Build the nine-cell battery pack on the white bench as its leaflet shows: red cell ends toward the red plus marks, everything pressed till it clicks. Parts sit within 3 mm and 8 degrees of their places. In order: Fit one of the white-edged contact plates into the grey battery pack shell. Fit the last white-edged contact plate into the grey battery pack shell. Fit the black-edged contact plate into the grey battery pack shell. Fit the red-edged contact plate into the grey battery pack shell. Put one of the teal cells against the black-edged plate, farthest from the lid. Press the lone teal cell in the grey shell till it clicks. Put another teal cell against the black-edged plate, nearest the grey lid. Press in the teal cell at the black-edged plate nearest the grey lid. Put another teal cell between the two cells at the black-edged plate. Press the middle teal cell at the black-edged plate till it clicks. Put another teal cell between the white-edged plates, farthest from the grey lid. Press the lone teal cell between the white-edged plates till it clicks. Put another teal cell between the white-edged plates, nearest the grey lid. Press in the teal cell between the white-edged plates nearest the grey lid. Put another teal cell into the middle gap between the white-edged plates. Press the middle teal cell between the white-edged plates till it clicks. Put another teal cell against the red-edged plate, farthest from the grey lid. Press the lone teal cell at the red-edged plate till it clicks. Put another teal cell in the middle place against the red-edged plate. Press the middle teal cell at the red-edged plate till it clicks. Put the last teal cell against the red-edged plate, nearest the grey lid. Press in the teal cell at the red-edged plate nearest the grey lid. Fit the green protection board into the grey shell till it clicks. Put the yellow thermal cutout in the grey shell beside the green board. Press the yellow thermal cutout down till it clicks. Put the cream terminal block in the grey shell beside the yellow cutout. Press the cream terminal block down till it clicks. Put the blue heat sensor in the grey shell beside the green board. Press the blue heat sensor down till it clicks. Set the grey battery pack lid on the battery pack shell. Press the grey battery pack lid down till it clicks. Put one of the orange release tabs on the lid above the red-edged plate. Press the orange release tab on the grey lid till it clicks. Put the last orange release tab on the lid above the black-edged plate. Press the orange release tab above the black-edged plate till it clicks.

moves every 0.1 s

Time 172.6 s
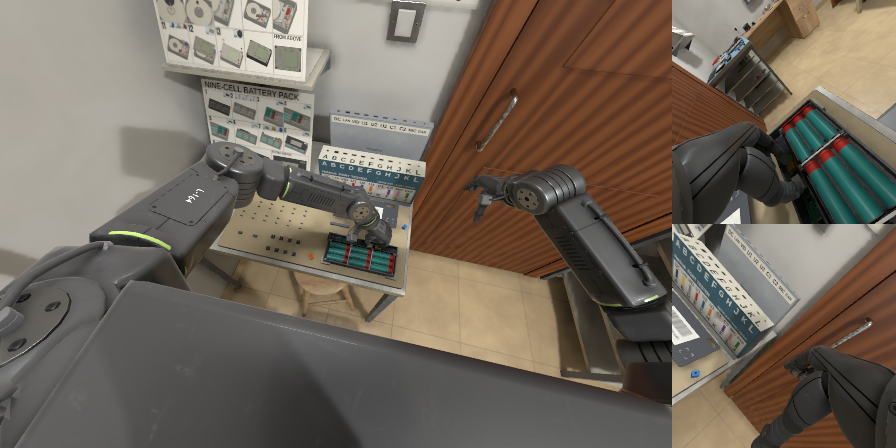C560 R587619333500600500508500600081t513490603i518589604m503589605r489590602l476588586e612589241 L529663324487599503403487522014t513480605i513443606m505464562r492466555l482468550e450577320 E512560

Li500500499
hold
Li500499500
hold
L497500499t500506500i500492501
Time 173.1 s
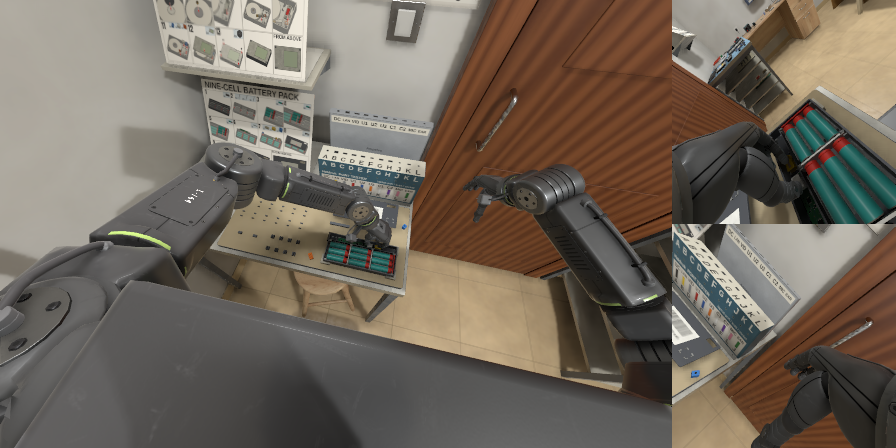C560 R587620333500600500508500600081t513490603i518589604m503589605r489590602l476588586e612589241 L529663324487599503403487522014t513480605i513442605m505464562r492466555l482468550e450577319 E512560

L497492499t500508500i500489501e500491503
L496485502501493503500i500488501
L494479507501481507500i500490500
L490481513500466511500i500500499
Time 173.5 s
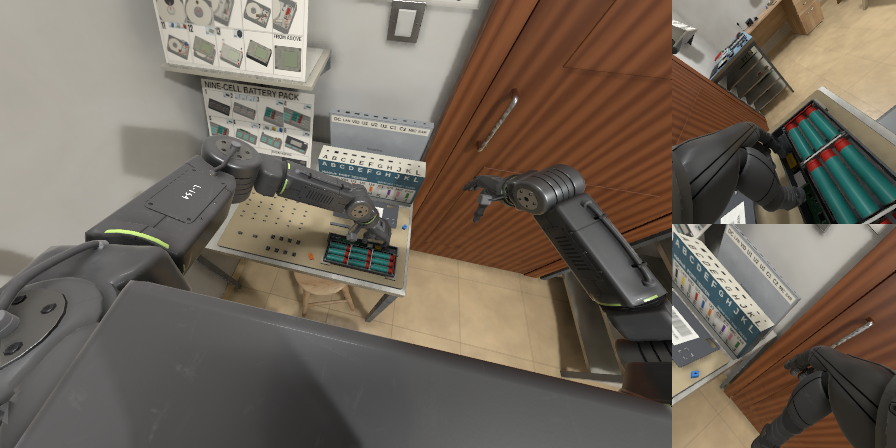C560 R587620333500600500508500600081t513490603i518589604m503589605r489590602l476588586e612589240 L528661324486599503403485519027t513487605i513431606m505464562r492466555l482468550e450573320 E512560

L487487518499454512500i500503500
L484493522499446509500i500504500
L482497524500441504500
L480499524503440498500
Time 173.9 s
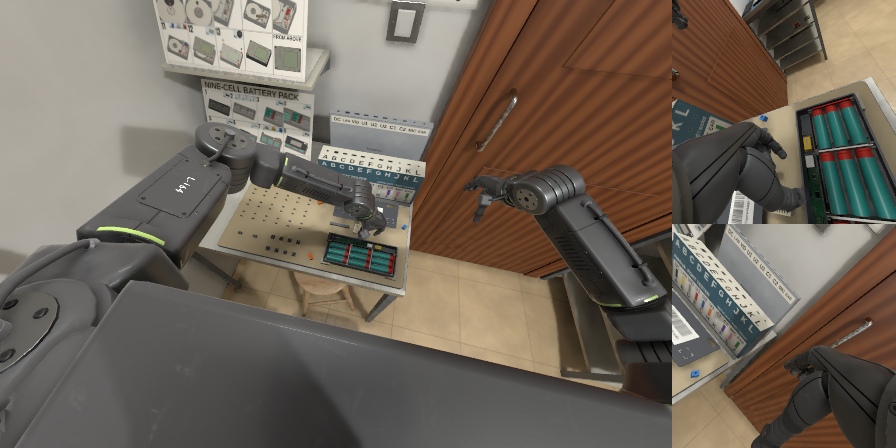C560 R587620333500600500508500600081t513490603i518589604m503589605r489590602l476588586e612589240 L523657330475596490410473466027t513488605i513434605m505464562r492466555l482468550e448570322 E512560

L480499523507440492500e475517494
L480499521512444488500
L482499518516449487500
L485502514516458489500
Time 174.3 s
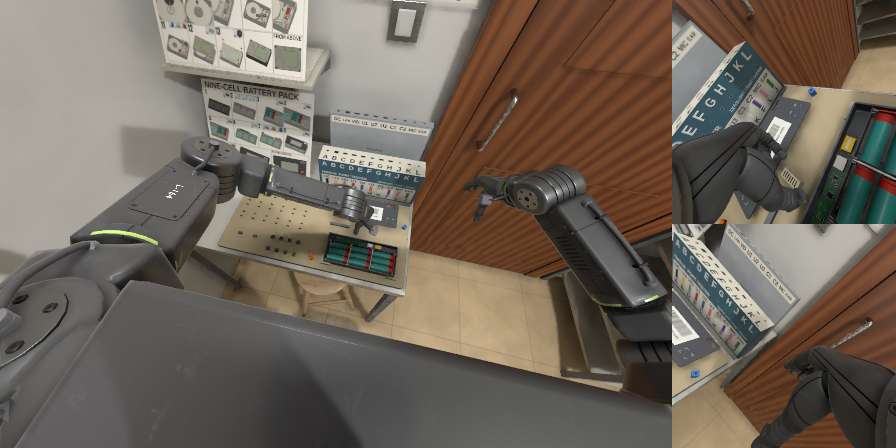C560 R587619333500600500508500600081t513490603i518589604m503589605r489590602l476588586e612589240 L518657337491599489445486418026t513488605i513434605m505464562r492466555l482468550e441576320 E512560

L489508510514470492500
L493510506509481496500
L496509502506490498500
hold
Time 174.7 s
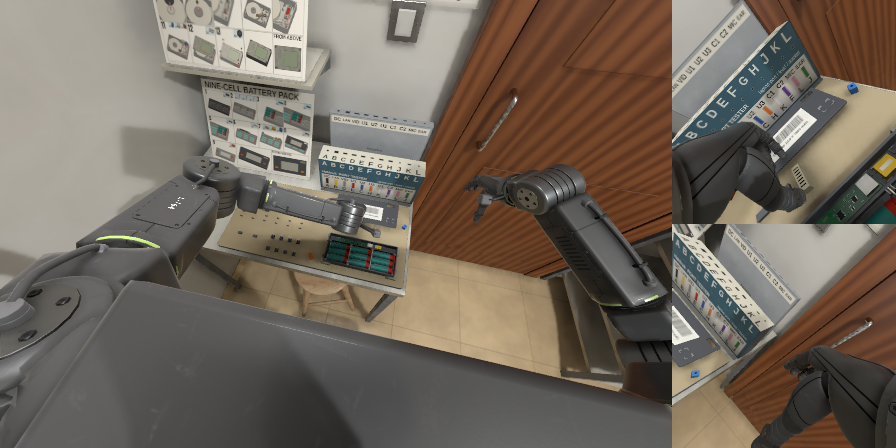C560 R587619333500600500508500600081t513490603i518589604m503589605r489590602l476588586e612589240 L516659341500600499468499405026t513488605i513434605m505464562r492466555l482468550e439582316 E512560

hold
L499500499
L499500499500500500500
hold
L499503499
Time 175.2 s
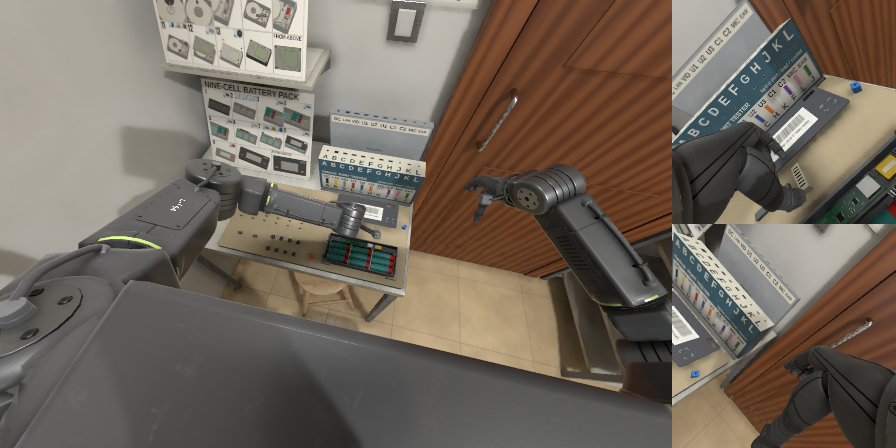C560 R587619333500600500508500600081t513490603i518589604m503589605r489590602l476588586e612589240 L516660341500600500470500405026t513488605i513434605m505464562r492466555l482468550e439583316 E512560

L499509499e505502499
L499513499
L499513499
L499511500
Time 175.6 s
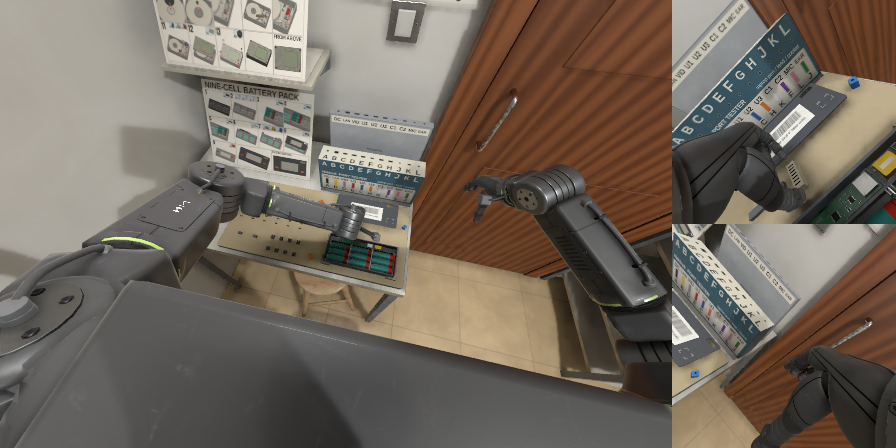C560 R587620333500600500508500600081t513490603i518589604m503589605r489590602l476588586e612589240 L516663341500600500470500405026t513488605i513434605m505464562r492466555l482468550e440585315 E512560

L499508500
L499506499
hold
hold
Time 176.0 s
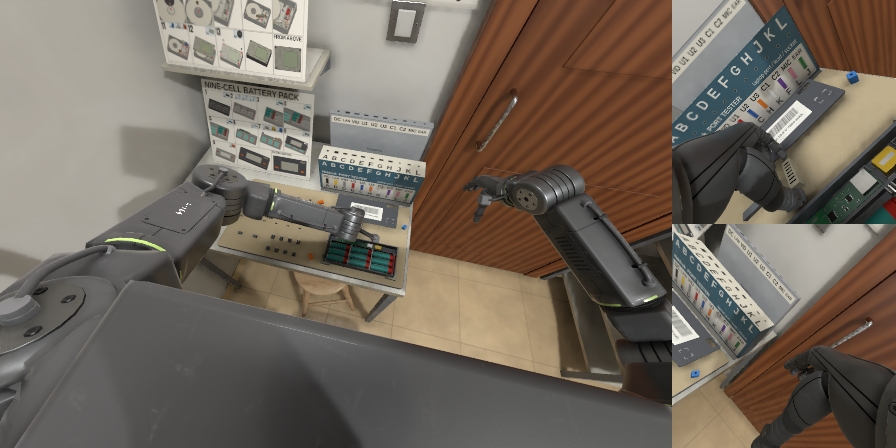C560 R587620333500600500508500600081t513490603i518589604m503589605r489590602l476588586e612589240 L516666341500600500470500405026t513488605i513434605m505464562r492466555l482468550e441586315 E512560

hold
hold
Lt500495500i500505500
hold
Li500505500
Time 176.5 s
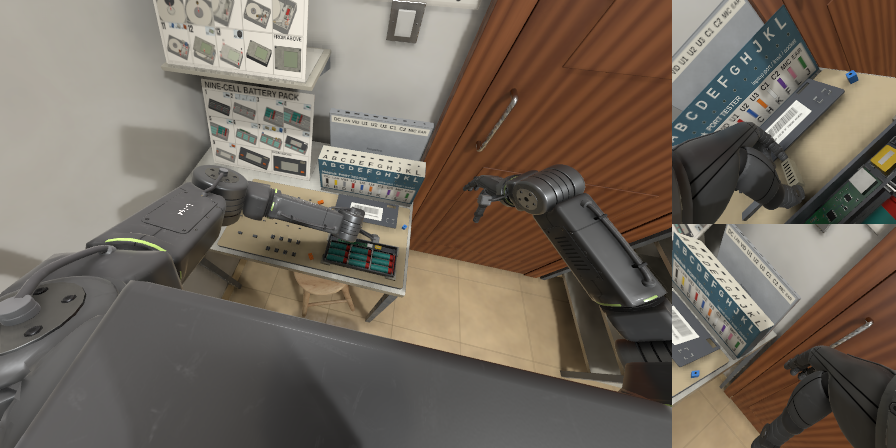C560 R587620333500600500508500600081t513490603i518589604m503589605r489590602l476588586e612589240 L516666341500600500469500405021t513484605i513438605m505464562r492466555l482468550e441586315 E512560

Lt500496500i500504500
Lt500495500i500505500
Lt500497499i500503499
Lt500493498i501507498m500500498r500500498l500499499
Lt500491498i501509498m500500497l501500498
Lr500500498l501499498
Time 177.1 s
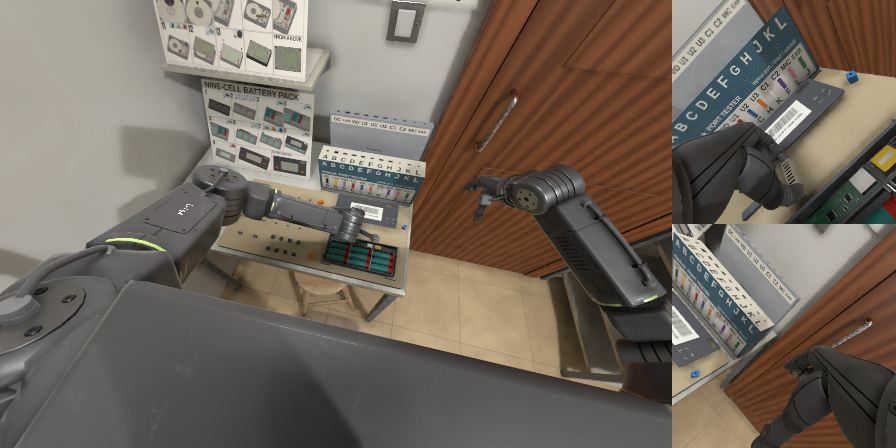C560 R587620333500600500508500600081t513490603i518589604m503589605r489590602l476588586e612589240 L516666341500600500469500405018t513483604i513440605m506464561r492466554l482467549e441586315 E512560

Lm500500497r500500498l501499498
Lm500500497r500500498l501500498
L499498499r500500498l500500498
L499493499m500500497r500500498l500500498
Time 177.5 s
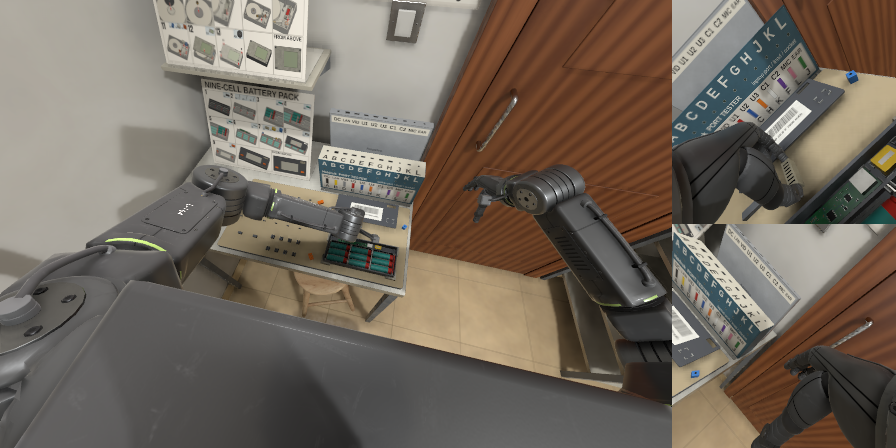C560 R587620333500600500508500600081t513490603i518589604m503589605r489590602l476588586e612589240 L516666341500600500469500405018t513483604i513440605m506464557r492466551l483467546e441586315 E512560

L499484499499500500500
L503478498493506503500m500500497r500500498l500500498
L509476495483515507500
L516480491473526513500
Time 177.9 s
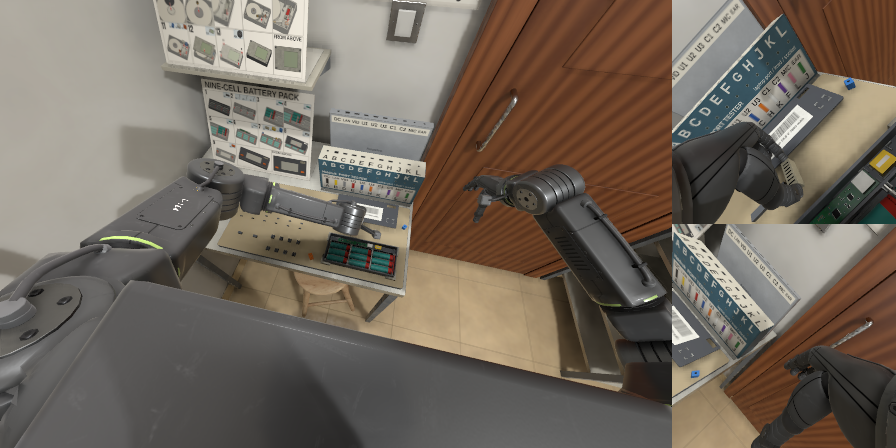C560 R587620333500600500508500600081t513490603i518589604m503589605r489590602l476588586e612589240 L517661340497600494465494407018t513483604i513440605m506464554r492466549l482467544e441582317 E512560

L523487488467535519500t501491499m500499499r500499498l500499499
L530492483468543521500
L536494478474550520500
L537495473485555512500
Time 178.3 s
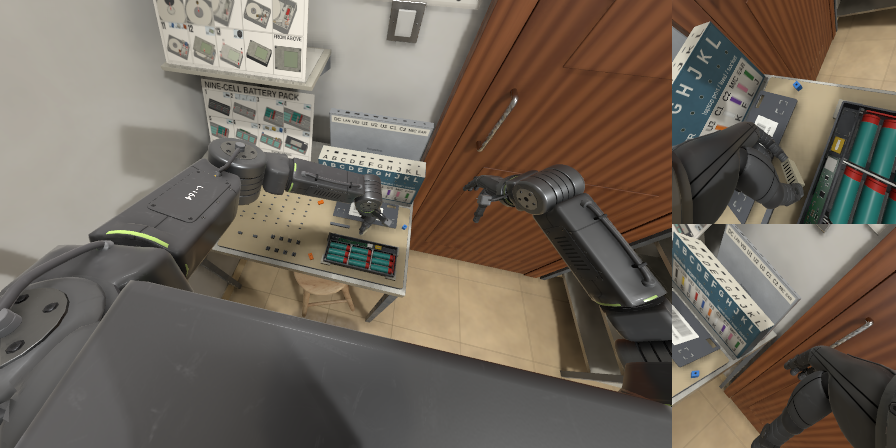C560 R587620333500600500508500600081t513490603i518589604m503589605r489590602l476588586e612589240 L523658335467590471438456435018t513482605i512440605m506463553r492465547l482466543e456575319 E512560

L536496470497557499500e534498495
L530497470505556483500t501491498m500499500r499499499l500499500
L524497472507551469500
L519498476505545461500
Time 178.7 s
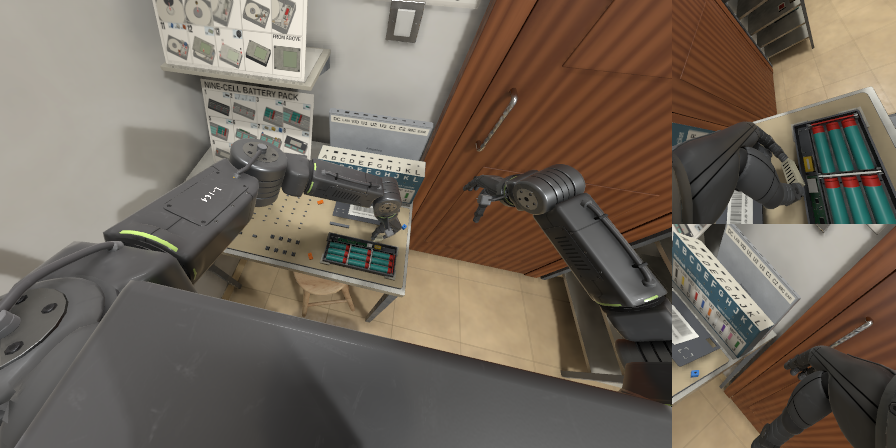C560 R587620333500600500508500600081t513490603i518589604m503589605r489590602l476588586e612589240 L532657328460591489412458477018t513482605i512440605m506462553r491465547l482465543e461575319 E512560

L515498480501539457500
L511500485500530461500
L507503491499521469500
L504504495499513479500
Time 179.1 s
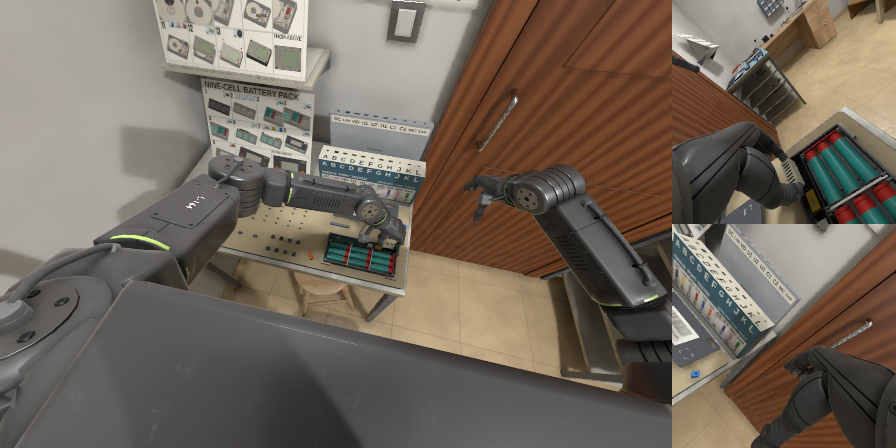C560 R587619333500600500508500600081t513490603i518589604m503589605r489590602l476588586e612589240 L540657321502600498402502519019t513482604i512440605m506462553r491464547l482465543e450583316 E512560

L501504498
hold
hold
hold
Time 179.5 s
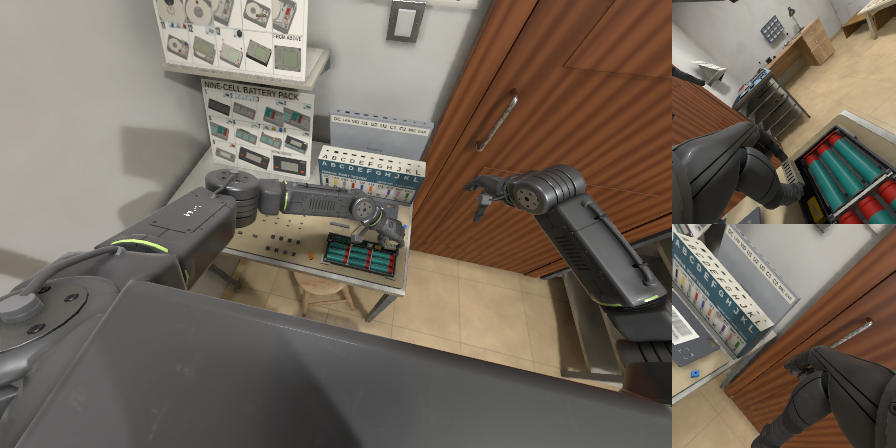C560 R587620333500600500508500600081t513490603i518589604m503589605r489590602l476588586e612589240 L540658321512599497404512525019t513482604i512440605m506462553r491464547l482465543e448587314 E512560

hold
hold
L499503499501500499500
L499508499501500498500
L499510499
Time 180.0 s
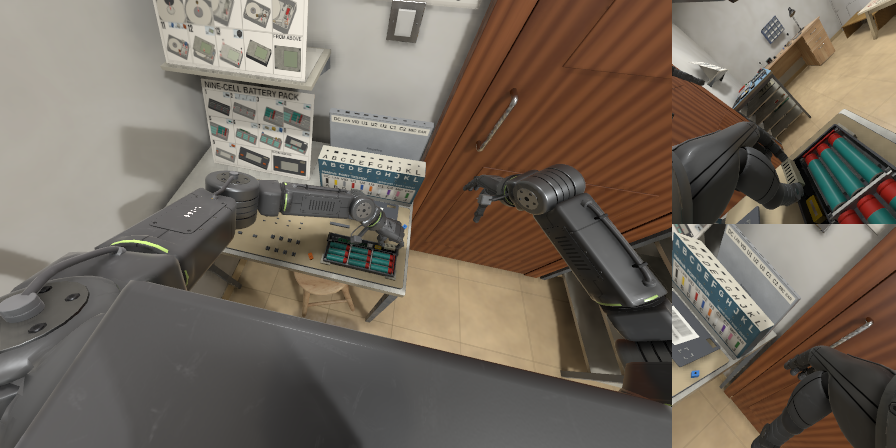C560 R587620333500600500508500600081t513490603i518589604m503589605r489590602l476588586e612589240 L540659321512599498404513525019t513482604i512440605m506462553r491464547l482465543e447588314 E512560

L499510499
L499507498
hold
hold
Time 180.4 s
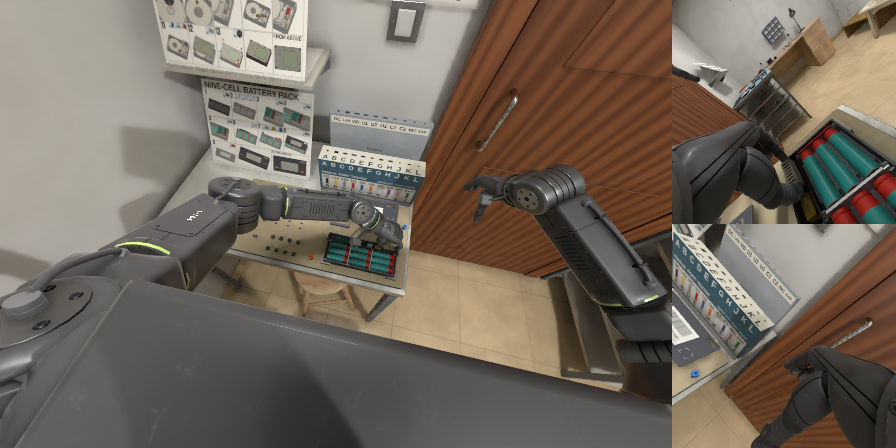C560 R587620333500600500508500600081t513490603i518589604m503589605r489590602l476588586e612589240 L540662321513599498404514525019t513482604i512440605m506462553r491464547l482465543e448590312 E512560

hold
hold
Lt500496499i501504499
Lt501500500i500501500
Lt500501500i500499500
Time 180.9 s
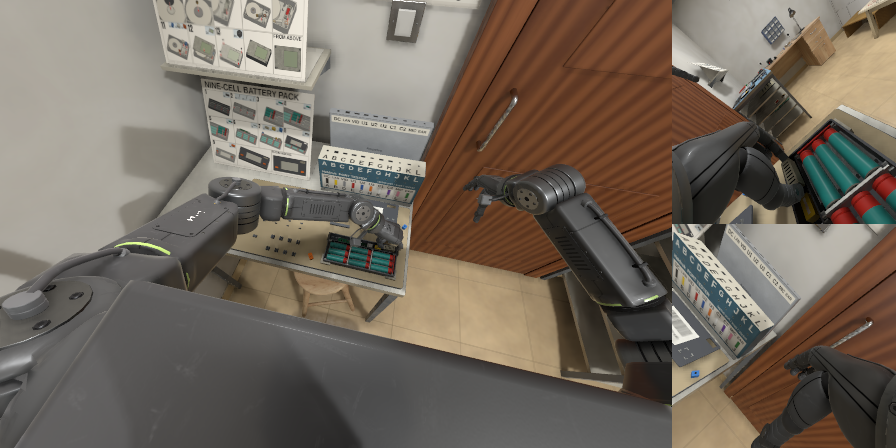C560 R587620333500600500508500600081t513490603i518589604m503589605r489590602l476588586e612589240 L540662321513599498404513525020t513483604i513440605m506462553r491464547l482465543e448590312 E512560

Lt500501500i500498500
Lt500502500i500498500
Lt500502500i500498500
Lt500502500m500500501r500501501l500500501
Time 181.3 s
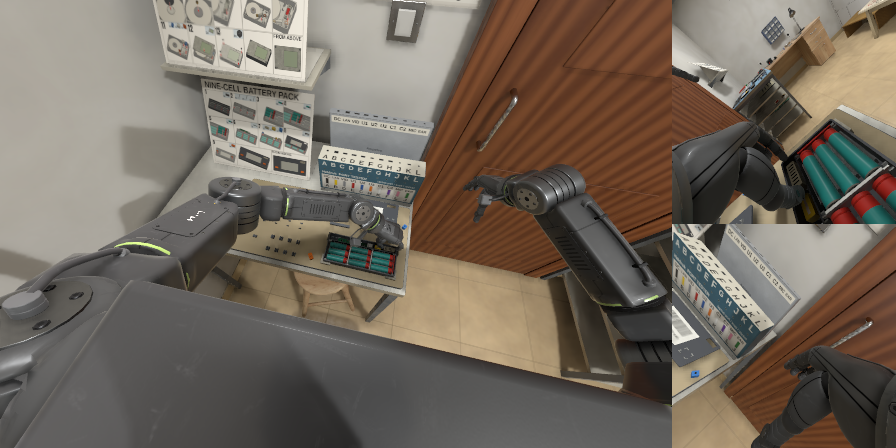C560 R587620333500600500508500600081t513490603i518589604m503589605r489590602l476588586e612589240 L541662321513599498404513525023t513485604i512437605m506462553r491464547l481465543e448590312 E512560

Li500498500m500501504r501502503l500500502
Lm500500505r500501505l500501503
Lt499500500m500500505l501502505
Lm500500505r500500502
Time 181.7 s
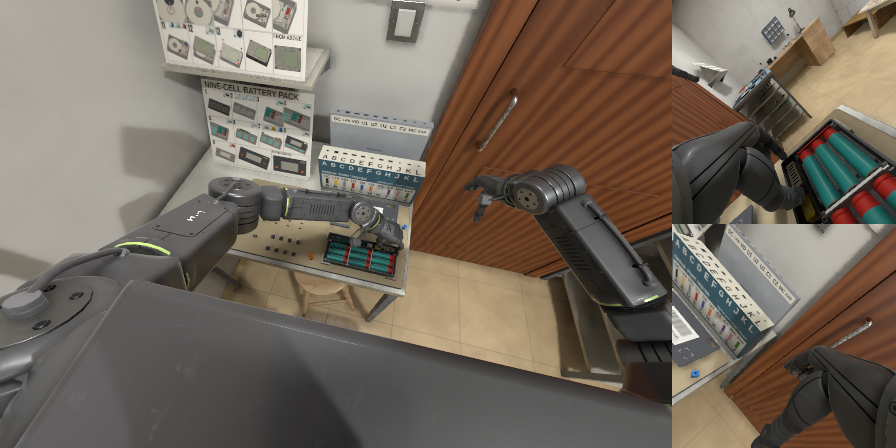C560 R587620333500600500508500600081t513490603i518589604m503589605r489590602l476588586e612589240 L541662321513599498404513525025t513486604i512435605m506462559r491466552l482466547e448590312 E512560

Lm500501504r500500502l500500502
Ll500500501
Lr500500502l500500501
Lm500500501l501501501
L499498499r500500502
L499496499
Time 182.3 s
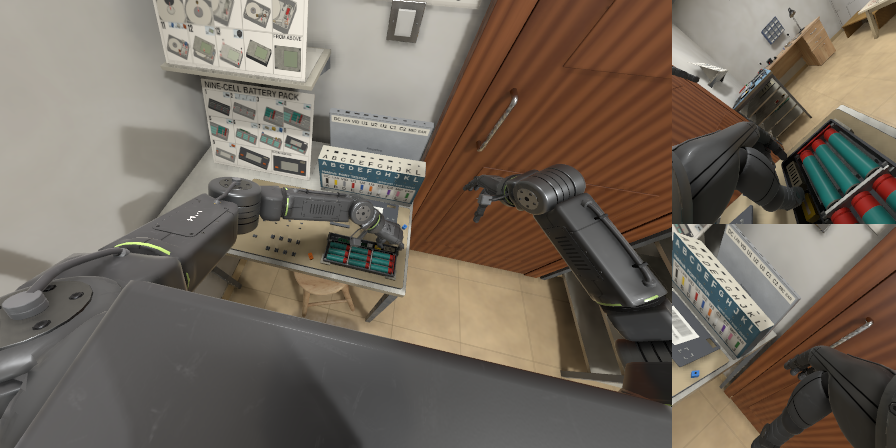C560 R587620333500600500508500600081t513490603i518589604m503589605r489590602l476588586e612589240 L541662321513599498404513525024t512486604i512435605m506463562r492466555l482467550e448590312 E512560

L496495500501500504500
L492494501502500511500e508479512
L488496502504500518500
L486499503505500522500
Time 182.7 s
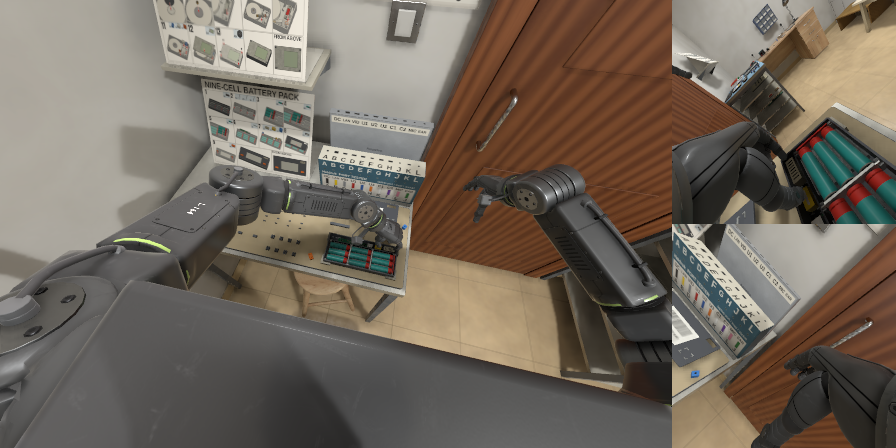C560 R587620333500600500508500600081t513490603i518589604m503589605r489590602l476588586e612589240 L538661321502600500403502526024t512486604i512435605m506463562r491466555l482467550e450586315 E512560

L488503502504500520500
L491506502503500514500
L495507501
hold
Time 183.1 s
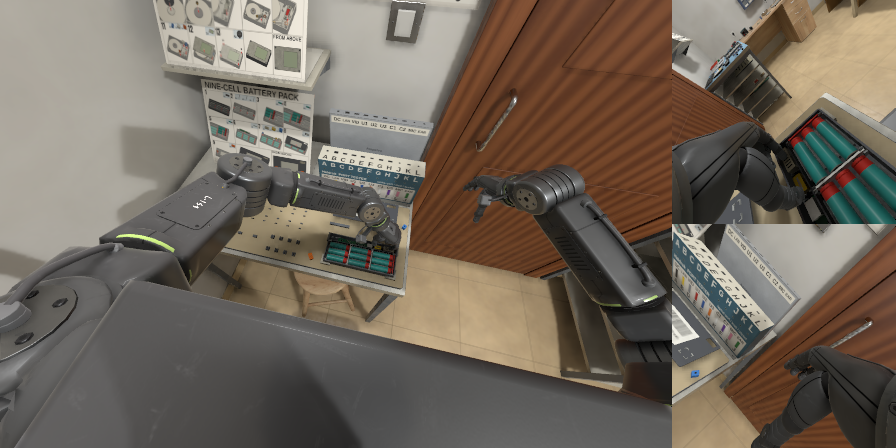C560 R587620333500600500508500600081t513490603i518589604m503589605r489590602l476588586e612589240 L535662322488599504404487525024t512486604i512435605m506463562r491466555l482467550e454581317 E512560

hold
hold
hold
L499495501500498501500t500495500i500505501
L501486503500494500500
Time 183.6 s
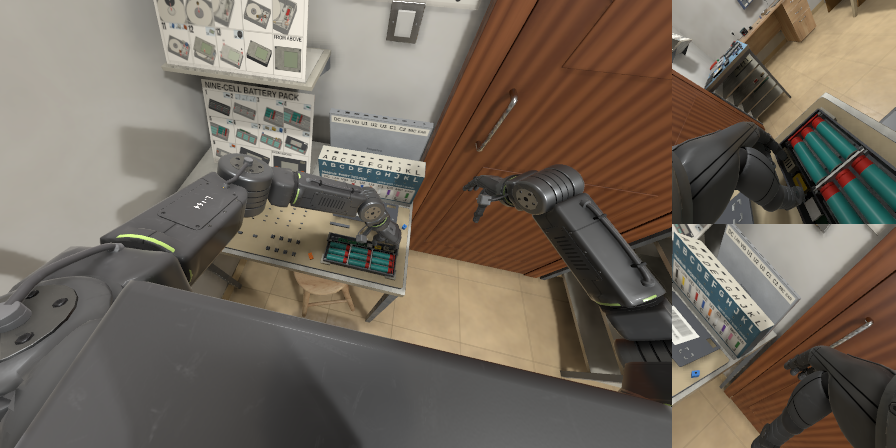C560 R587620333500600500508500600081t513490603i518589604m503589605r489590602l476588586e612589241 L535662322487599503404487525023t512485604i512435605m506463562r491466555l482467550e454581317 E512560

L512482513500480498500
L524482523500465496500t500497499i500503499
L535488532501450494500t500499500i500502500
L542493538502442492500i500501500
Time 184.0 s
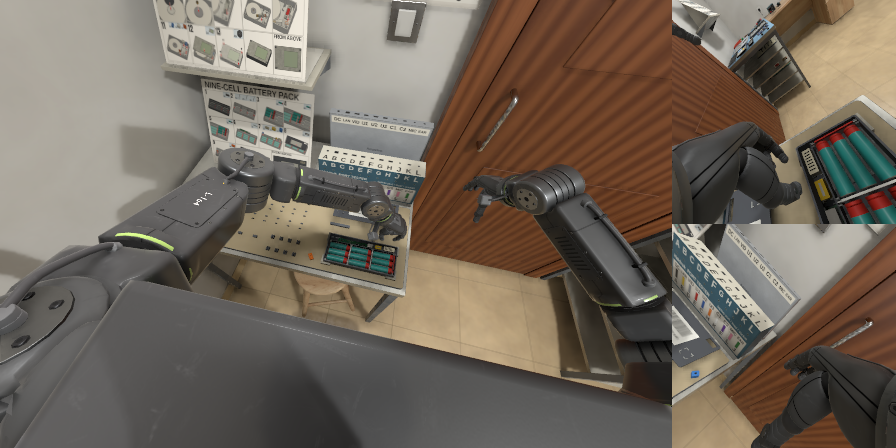C560 R587620333500600500508500600081t513490603i518589604m503589605r489590602l476588586e612589240 L541657328489599500401489496016t513480604i512440605m506463562r491466555l482467550e457579318 E512560

L543497539503440491500
L541499537504443491500
L531504529504454493500
L521509520504467495500
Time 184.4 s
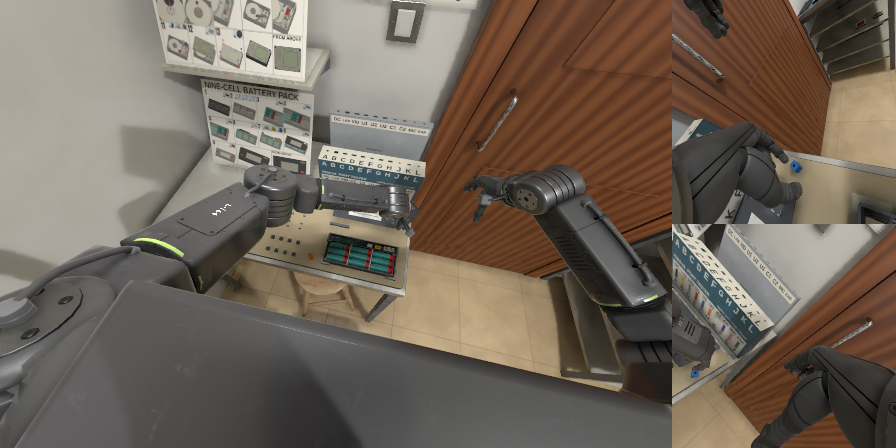C560 R587620333500600500508500600081t513490603i518589604m503589605r489590602l476588586e612589240 L554657339497600497420496440016t512481604i512440606m506463562r491466555l482467550e468585312 E512560

L511509510503481497500e520516483
L504506504
hold
hold
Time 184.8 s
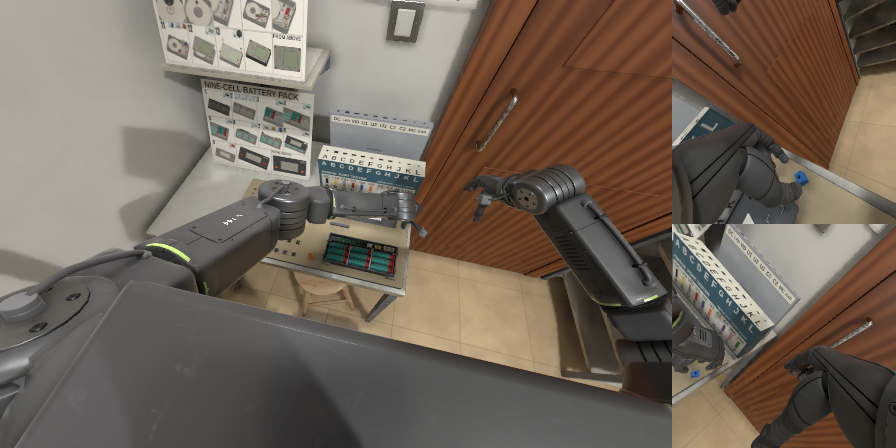C560 R587619333500600500508500600081t513490603i518589604m503589605r489590602l476588586e612589240 L557659342500600499431499428016t512481604i512440606m506463562r491466555l482467550e472589308 E512560

hold
hold
L499509500t500497500i500504500
L499517500t500495500i500506500e508513487
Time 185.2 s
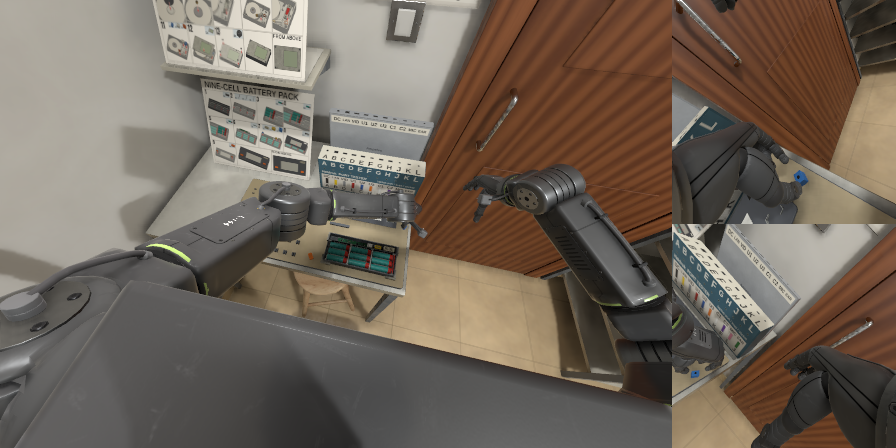C560 R587619333500600500508500600081t513490603i518589604m503589605r489590602l476588586e612589240 L558661342500600500431500428014t513479604i512442606m506463562r491466555l482467550e472589308 E512560

L499520500i500506500e509514485
L499515499t500496500i501506500e508511488
L498509499t500496500i501506500
Lt500496500i501506500
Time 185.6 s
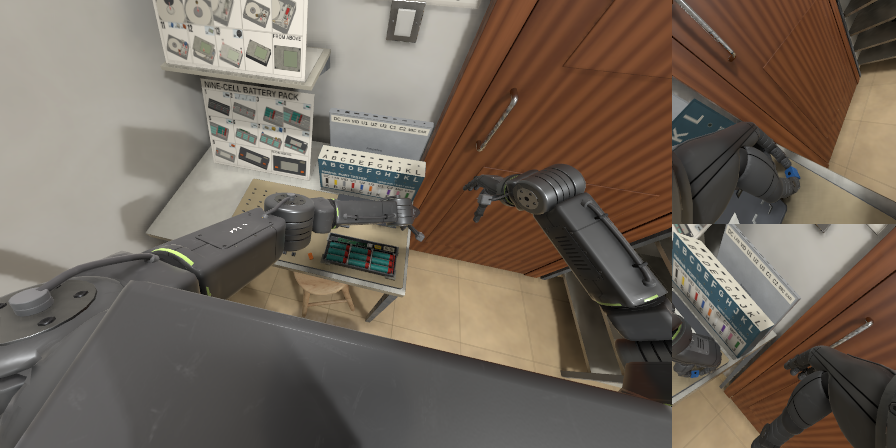C560 R587619333500600500508500600081t513490603i518589604m503589605r489590602l476588586e612589240 L558666342500600500431500428005t513474605i513449606m506463562r491466555l482467550e475593304 E512560

Lt500496500i500506500
Lt500497499i500505498
Lt501493497i502509496m500500498r500500498l500500499
Lt501491497i502510496m500500497l500500498
